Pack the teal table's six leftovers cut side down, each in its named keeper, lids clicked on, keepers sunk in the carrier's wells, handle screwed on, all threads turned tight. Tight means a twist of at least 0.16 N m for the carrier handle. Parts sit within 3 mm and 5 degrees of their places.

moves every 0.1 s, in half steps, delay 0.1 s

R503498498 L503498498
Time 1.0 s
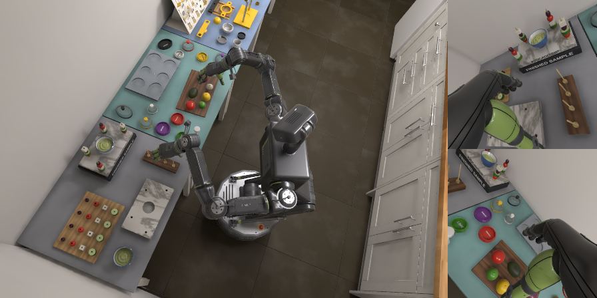C565 R523814487499600500400499501096t515488623i521606624m504606625r487607622l472604602e597813520 L474832388500600501600500500096t515512623i521394624m504394625r487393622l472396602e528799318

R503492498e500494500 L503492498
R500476497e497482500 L502478499e500480503
R500460497e497464500 L502460499e500464503
R500452497e500456500 L500452497e500456503
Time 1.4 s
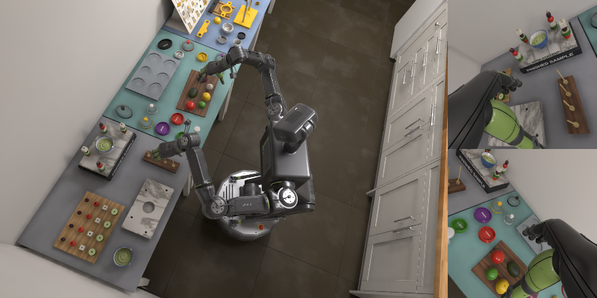C565 R523810487499600500400499501096t515488623i521606624m504606625r487607622l472604602e597809520 L474827388500600500600500500096t515512623i521394624m504394625r487393622l472396602e528795318

R503456498e506454501 L502458496e500458500
R503468498e506466501 L503470498e500470500
Re503484500 L503486498
hold
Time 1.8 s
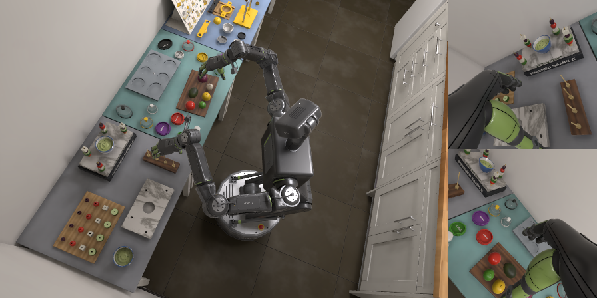C565 R523803487499600500400499501096t515488623i521606624m504606625r487607622l472604602e598802520 L474821388500600500600500500096t515512623i521394624m504394625r487393622l472396602e528788318

hold
hold
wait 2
Rr500498500
Ri501500500m501500500r500475500l501490505
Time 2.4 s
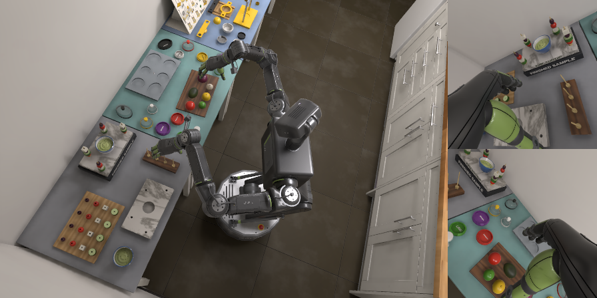C565 R523803487500600500400500501096t515488623i521606624m504606625r487606622l472604602e597802520 L474821388500600500600500500096t515512623i521394624m504394625r487393622l472396602e528788318

Ri502500500m502500500r501445484l504460505
Rr502440459l507438484
Ri502500500r503460446l506447457
Rr502486464l503474455
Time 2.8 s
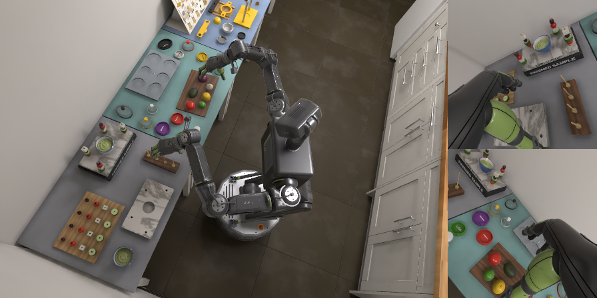C565 R523803487499600500400499501096t515488623i523605624m506606625r489541584l478542589e597802520 L474821388500600500600500500096t515512623i521394624m504394625r487393622l472396602e528788318

Rl500497472
Rr500500498l500500493
R500502497t500506501i500491501m500493500r500500496l500501496 L505496494
R493522500500504500500t500512501i500485501m500488500 L519492476500498500500
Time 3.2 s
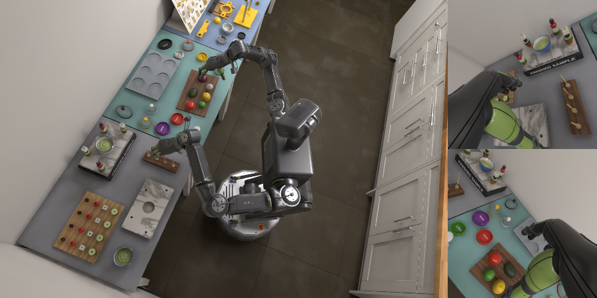C565 R523804487499600500400499501096t515489623i524603625m506605625r490540569l478538562e598802520 L475821388500600500600500500096t515512623i521394624m504394625r487393622l472396602e529788318

R485546506500508500500t500513501i500486501m500488500 L535488453
R477570510500510500500t500513500i500489500m500488500 L551482431500496500500
R471586512500512500500t500505500i500496500m500490500 L560480417500494500500
R468592514500514500500t500506500i500497500m500495500 L562478413502494499500
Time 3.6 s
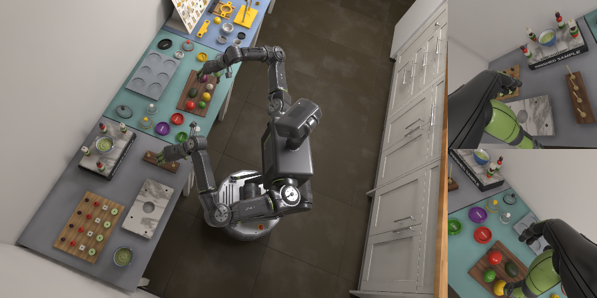C565 R518818490500600500400500508069t515504624i524587626m506589625r490540567l478539560e607794520 L484818375499600500600501503096t515512623i521394624m504394625r487393622l472396602e533787304

R464594515501514502500t500503500i500501500m501500500 L562478413500494497500
R462594516500514503500t500509500i500497500m500499500r500501498l501500499 L563480415499496498500
R465594517498514501500t500501500i500500499m500499500r500500499l501500500 L563478415499496498500
R468594514500514500500t500508500i500496500m500494500r500500499l501500499 L565478413499494498500
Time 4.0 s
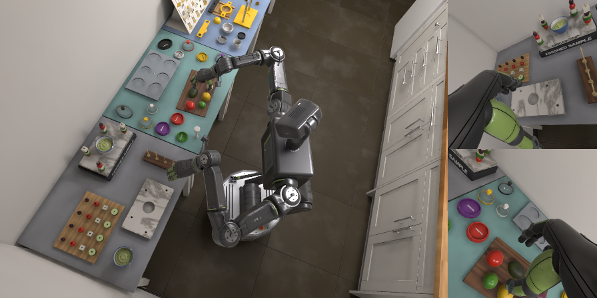C565 R509839493500600500402500518061t515510624i524586625m506587625r490540565l479540559e604798521 L497814357500600500600500506096t515512623i521394624m504394625r487393622l472396602e542787287

R467594513501514502500t500498500i500500499m500498500r500500501l500500501 L565476411500494497500
R465592514501514502500i500500501 L564478412502494499500
R465592514501514502500i500501500 L564478412
R466592515501514502500m500501500 L565478413499496498500
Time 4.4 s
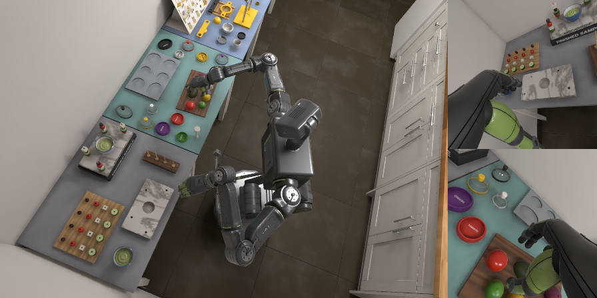C565 R501860497500600500404500528061t515509624i524586626m506585625r490540566l479540560e597811519 L511809338499600501599501510096t515512623i521394624m504394625r487393622l472396602e556788271

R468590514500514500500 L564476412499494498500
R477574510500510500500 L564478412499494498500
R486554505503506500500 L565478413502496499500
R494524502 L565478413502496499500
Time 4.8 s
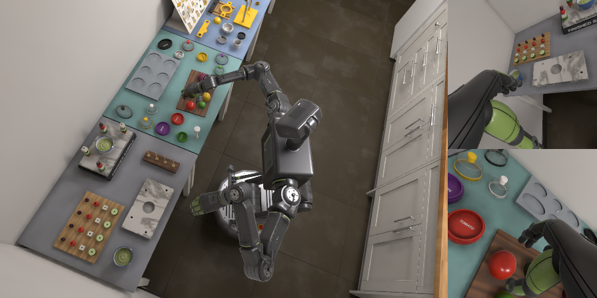C565 R496876499500600500407500536062t515508624i524585625m506585625r490540566l479540560e592823516 L524805320499600501599500515096t515512623i521394624m504394625r487393622l472396602e575790259

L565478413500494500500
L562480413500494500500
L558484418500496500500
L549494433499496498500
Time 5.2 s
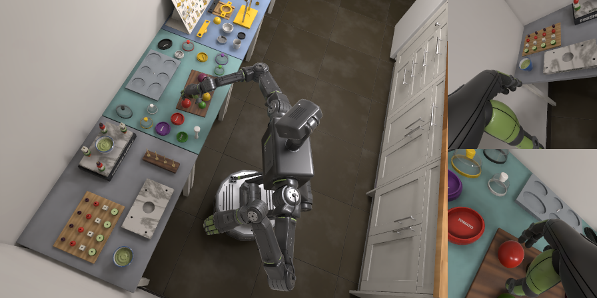C565 R496877499500600501407500536062t515508624i524585625m506585625r490540566l479540560e592823516 L538801301499600501598501519096t515512623i521394624m504394625r487393622l472396602e597795253

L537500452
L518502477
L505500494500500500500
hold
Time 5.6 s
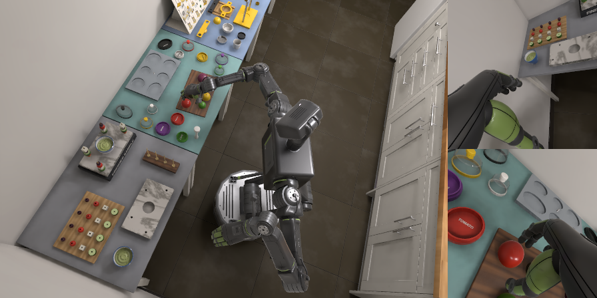C565 R496877499500600501407500536062t515508624i524585625m506585625r490540566l479540560e592823516 L543801295500600500598500520096t515512623i521394624m504394625r487393622l472396602e606798252

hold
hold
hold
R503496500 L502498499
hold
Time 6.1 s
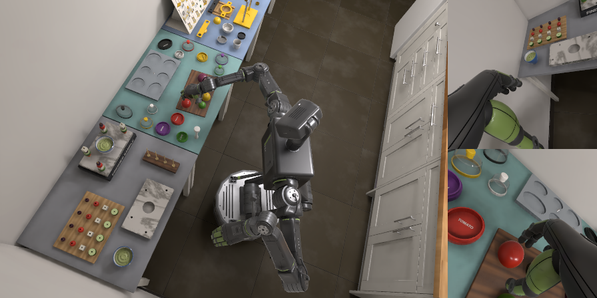C565 R496877499500600501407500536062t515508624i524585625m506585625r490540566l479540560e592823516 L543801295500600500598500520096t515512623i521394624m504394625r487393622l472396602e606798252

hold
R497498500
R485494506
R471494515498500501500
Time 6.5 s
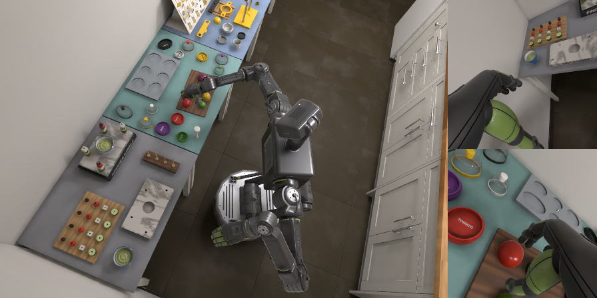C565 R495877499500600501407500536062t515508624i524585625m506585625r490540566l479540560e591824515 L543801295500600500598500520096t515512623i521394624m504394625r487393622l472396602e606798252

R469518516 L499498498
R478544511
R489556506500500500500
R497550502 L503498500
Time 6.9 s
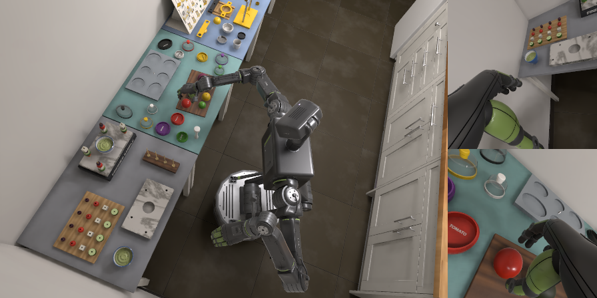C565 R490883502500600500407500536062t515508624i524585625m506585625r490540566l479540560e587829513 L542801295500600500598500520096t515512623i521394624m504394625r487393622l472396602e606798252

R500530500
R503508500
hold
hold
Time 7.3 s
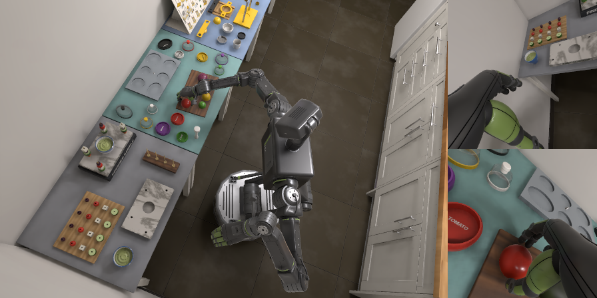C565 R489888502500600500407500536062t515508624i524585625m506585625r490540566l479540560e587831512 L543801295500600500598500520096t515512623i521394624m504394625r487393622l472396602e606798252

Rt500505500i500495500m500495500
hold
R502498499500498500500t500505500i500495500m500495500
Rt500504500i500495500m500495500
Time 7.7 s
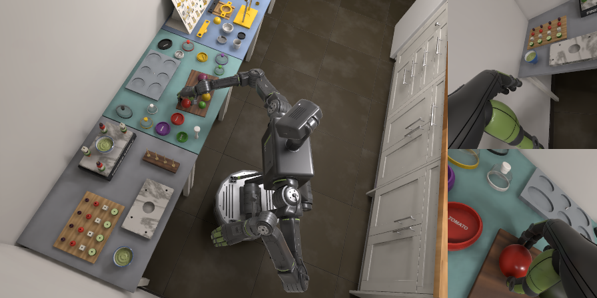C565 R489888502500600500406500535054t515512624i524581625m506581625r490540566l479540560e587831512 L543801295500600500598500520096t515512623i521394624m504394625r487393622l472396602e606798252

Rt500499500i500495500m500495500
Rt500502500i500499500m500499500
R503500500t500508499i500499500m500499499r500500498l500500498
Rt501514499i499498500m500498499r500500497
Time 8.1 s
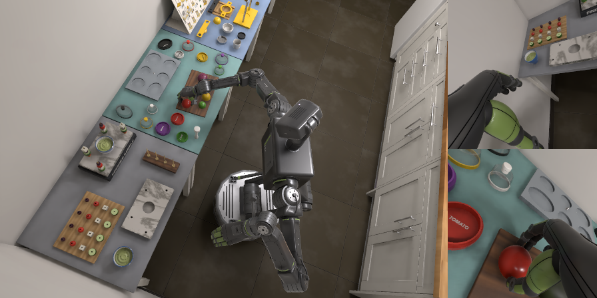C565 R490888502500600500406500535052t515512624i524579625m506579625r490540566l479540560e587831512 L543801295500600500598500520096t515512623i521394624m504394625r487393622l472396602e606798252

Ri499496500m500496499l501500497
R500498500t501512499i499493499m500493499r500500497
Rr500500497l501501498
R499496498l500500498
R497478490500496500500r500500497l500500498
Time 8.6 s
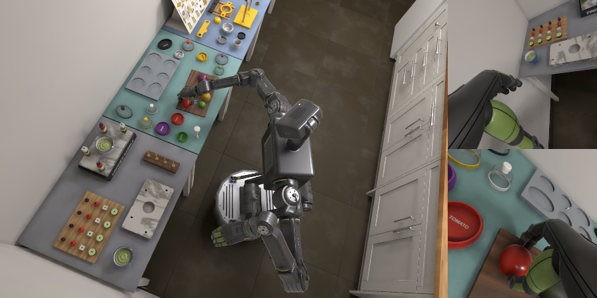C565 R490888502500600500406500535049t515515624i523579625m506579625r490540562l479540556e587831512 L543801295500600500598500520096t515512623i521394624m504394625r487393622l472396602e606798252

R492458476500492500500
R478452451500484500500r500500497l500501498e476494495
R466458425500478500500
R461468409500476500500
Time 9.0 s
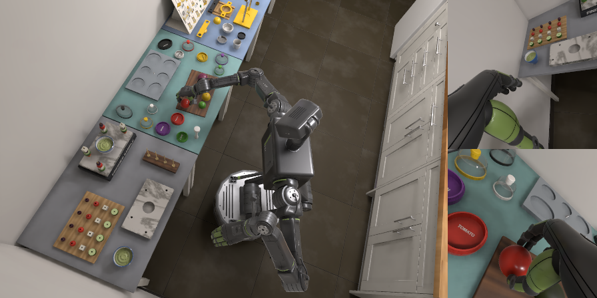C565 R486881495500600500404500527048t515515624i523578625m506578625r491540559l479540554e582831510 L543801295500600500598500520096t515512623i521394624m504394625r487393622l472396602e606798252

R462480411500476500500t500512499r499501498l500501498
R467492427500482500500
R479502448500490500500
R489504473r500501499l500500499
